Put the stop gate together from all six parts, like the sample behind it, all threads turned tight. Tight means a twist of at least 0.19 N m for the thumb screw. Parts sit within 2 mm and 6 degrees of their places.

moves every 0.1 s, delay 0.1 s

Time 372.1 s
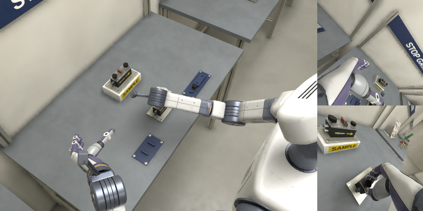C555 R499773447500600500517500599016t514531624i523563625m506561624r490543556l478542550e577742413 L454683354514525596592461496096t515512623i521394624m504394625r487393622l472396602e485725255

R499499501500499500500t505518494i499490496m500494497
R499499501500495500500t502507498i500496499m500498499
R499498501500486500500t500499500i500501500m500501500
R499497501500476500500t500497500i499503500m500503500
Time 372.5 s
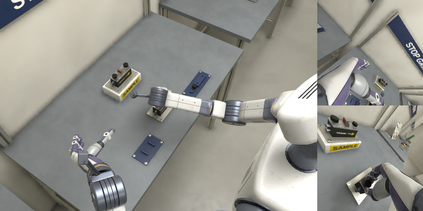C555 R499773447500600500511500599017t515530624i524564625m506561624r490543556l478542550e578742414 L454683354514525596592461496096t515512623i521394624m504394625r487393622l472396602e485725255

R499497501500461500500t500496500i499504500m500505500
R499498500500449500500e543495529
R500500500500444500500t500499500i500501500m500502500
R501500499499442500500m500501500r500499502l500499501
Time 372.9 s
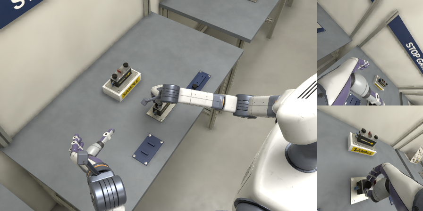C555 R499772447501600501454500589026t514526624i523568625m506566625r490543556l478542550e590742422 L454683354514525596592461496096t515512623i521394624m504394625r487393622l472396602e485725255

R501500499499442500500i501500500m500501500r500497504l501498505
R501500500499442501500m500502500r500499505l500499504
R500500500499445501500t501499500r500499503l501498504
R500499501499447501500i500501500r500500502l500499504e502468527
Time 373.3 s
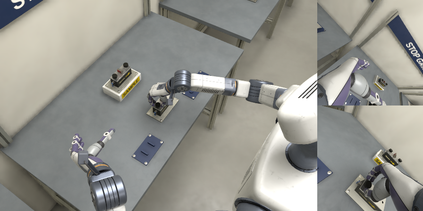C555 R499772447501600501404501526027t514526624i524567625m506568625r490541560l478540555e604734435 L454683354514525596592461496096t515512623i521394624m504394625r487393622l472396602e485725255

R499500500499450501500r500500502l501499504e491465526
R500500502499452501500r500500502
R500500502499451500500r500500502
R500500500499448500500r500500502l500500501
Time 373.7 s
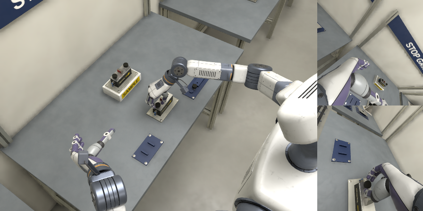C555 R499772447500600501410501457028t515525624i524568625m506568625r490541563l479539559e601721444 L454683354514525596592461496096t515512623i521394624m504394625r487393622l472396602e485725255

R499500499499446500500r500500502
R499501499499444500500r500500502
R499501499500446500500
R500501499500456499500r500499501
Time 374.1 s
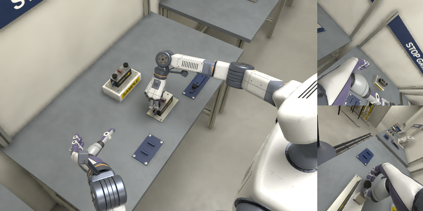C555 R499773447499600500466500406028t515525624i524568625m506568625r490541565l479539559e581717442 L454683354514525596592461496096t515512623i521394624m504394625r487393622l472396602e485725255

R501501499500469499500
R501501500500485499500
R501501500501495499500
hold
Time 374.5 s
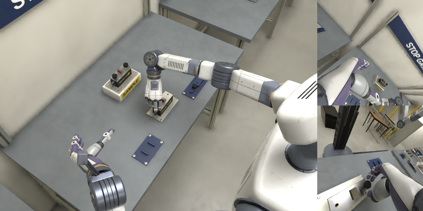C555 R499773447499600500503500400028t515525624i524568625m506568625r490540566l479539559e564710436 L454683354514525596592461496096t515512623i521394624m504394625r487393622l472396602e485725255

hold
R500500501500504500500t500501500i500498500m500499500
R500499500500509500500t500504500i500496500m500496500
R500500500500519500500i500496500
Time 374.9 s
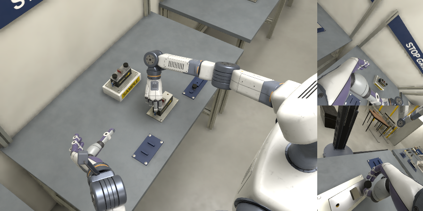C555 R499773447500600500500500400027t515526624i524567625m506568625r490540566l479539559e565710436 L454683354514525596592461496096t515512623i521394624m504394625r487393622l472396602e485725255

R501500500500530500500t500504500i500496500m500496500e536513516
R501500501500542500500t500499500i500496500m500496501
R501500500499551500500t501507498i499498499m500498499r500500499
R501500500499554501500t502520494i498492497m500493497r500500497l500501498
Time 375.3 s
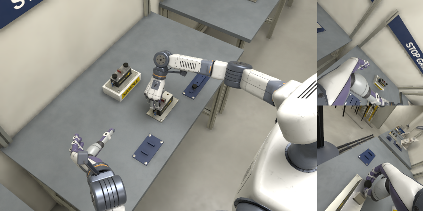C555 R499773447501600501453501412021t515527624i524563625m506563625r490540566l479539559e579715441 L454683354514525596592461496096t515512623i521394624m504394625r487393622l472396602e485725255

R500499500500554501500t504532487i498486494m499487493l501500497
R499499499500552501500t504532486i498484494m499486493r500500497l501501497e543512501
R499499499500551501500t504532486i498482494m500484493r500500497l501501497e531525488
R499498499500551501500i497483494r500500497e519534476
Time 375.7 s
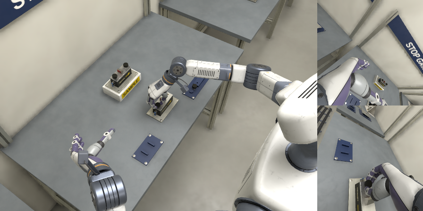C555 R499774447501600500405501468016t514532623i524563625m505562624r490540562l479540556e600721444 L454683355514525596592461496096t515512623i521394624m504394625r487393622l472396602e485725255

R499499499500552501500t505531487r500500497l500500498
R499499499501553501500t506529488i496486494m499486493r500500497l500500498
R499499499501555500500t505525490i497487495m498488495l500500498
R499499500501556500500t505523492i498489496m499490496r500501498l500501498
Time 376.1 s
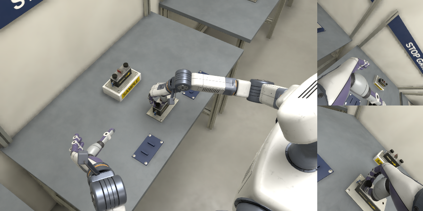C555 R499773447500600500409500542016t514531624i524562625m507563625r490540559l479540553e604733435 L454683354514525596592461496096t515512623i521394624m504394625r487393622l472396602e485725255

R499499500501556500500t504521493l500501498
R499499500501557500500t504520493i498489497m500491496
R499500500500557499500t503520493i498490497r499501499l500501499
R499499500500550499500t503519494
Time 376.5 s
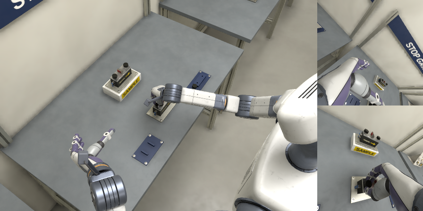C555 R499773447499600499467500594017t515531624i524562625m506562625r491541557l478541551e592743421 L454683354514525596592461496096t515512623i521394624m504394625r487393622l472396602e485725255

R499500500501539499500r499501499e463495484
R500500500501526499500t504520493r500502499
R500499500
hold
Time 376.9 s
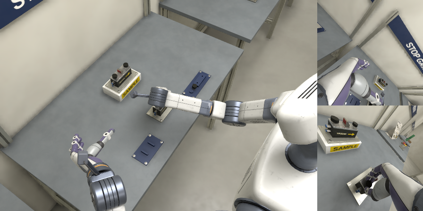C555 R499773447499600500516500599016t514531624i524562625m506562625r490543556l478542551e578742413 L454683354514525596592461496096t515512623i521394624m504394625r487393622l472396602e485725255

Rt504522492i497489496
Rt505523492m499490496
hold
Ri498488496
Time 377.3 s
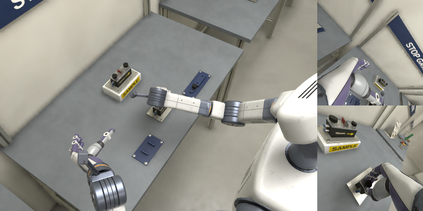C555 R499773447500600500516500599017t515531624i523562625m506562625r490543556l478542551e577742413 L454683354514525596592461496096t515512623i521394624m504394625r487393622l472396602e485725255

R500499500500501500500
R500499501
hold
Rt503522492m500492496
hold
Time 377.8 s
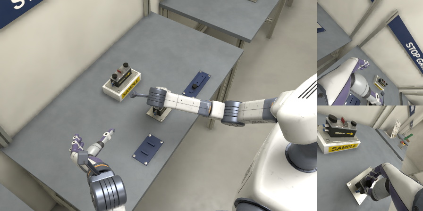C555 R499773447500600500517500599016t515530624i523562625m506562625r490543556l478542551e576742413 L454683354514525596592461496096t515512623i521394624m504394625r487393622l472396602e485725255

Rt503521493i498489496
Rt502516495i499492497m500494497
R500499501500498500500t501505499i500497499m500498499
R500499501500495500500t500499500i500501500m500501500
R500498501500487500500t500497500i500503500m500504500
R500497501499476500500t500497500i500504500m500505500
R500498500499461500500i500503500e536500524
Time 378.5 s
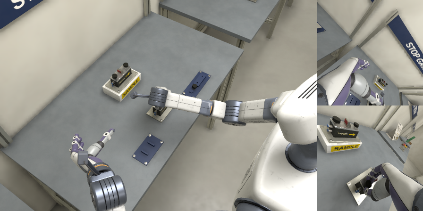C555 R499773447500600501508499600020t515528624i524564625m506562625r490543556l478542551e579742414 L454683354514525596592461496096t515512623i521394624m504394625r487393622l472396602e485725255

R501500500500449500500
R501500500500443501500i500501500m500501500r500499502l500499501
R501500500499442501500m500501500
R500499499499442500500i500501500r500500503l500500503
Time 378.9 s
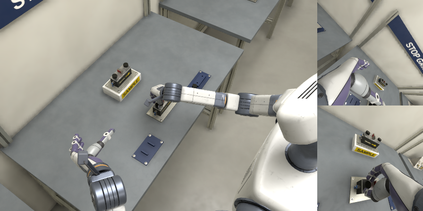C555 R499772447501600501445500583026t515526624i524567625m506567625r490543556l478542551e595741425 L454683354514525596592461496096t515512623i521394624m504394625r487393622l472396602e485725255

R500500499499442500500r500500503l500500503
R500500500499445501500m501501500r500500504l500499503
R500500500499448502500t500499500l500500503e503469527
R500499500499450501500r500498504l501498504e492464527
